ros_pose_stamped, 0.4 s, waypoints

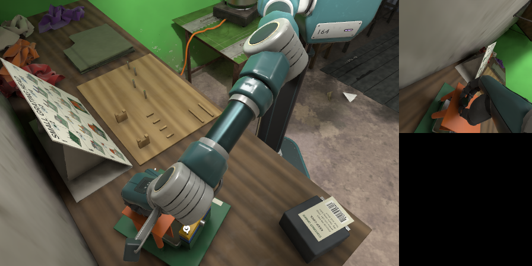R 572 -541 989, -7 3 -100, -62 -78 2, 15, tips 14 31 124, 24 61 125, 5 59 125, -10 43 56, -22 42 51. Base. Camera 837 -440 1556, -64 4 -77, 8 100 -2
pose: {position: {x: 0.5716, y: -0.5414, z: 0.9887}, orientation: {x: -0.943, y: 0.330, z: 0.040, w: 0.003}}
gripper: {position: 0.0146}
thumb: {thumb_x: 0.0140, thumb_y: 0.0307, thumb_z: 0.1237}
index: {index_x: 0.0242, index_y: 0.0612, index_z: 0.1247}
middle: {middle_x: 0.0053, middle_y: 0.0594, middle_z: 0.1251}
ring: {ring_x: -0.0105, ring_y: 0.0432, ring_z: 0.0557}
little: {little_x: -0.0220, little_y: 0.0417, little_z: 0.0508}
base: {forward: 0.0000, left: 0.0000, turn_left: 0.000}

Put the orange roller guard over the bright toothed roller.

pose: {position: {x: 0.5713, y: -0.5407, z: 0.9842}, orientation: {x: -0.943, y: 0.330, z: 0.040, w: 0.003}}
gripper: {position: 0.0003}
thumb: {thumb_x: 0.0168, thumb_y: 0.0537, thumb_z: 0.1149}
index: {index_x: 0.0216, index_y: 0.0479, index_z: 0.1195}
middle: {middle_x: 0.0053, middle_y: 0.0490, middle_z: 0.1200}
ring: {ring_x: -0.0107, ring_y: 0.0429, ring_z: 0.0556}
little: {little_x: -0.0216, little_y: 0.0416, little_z: 0.0508}
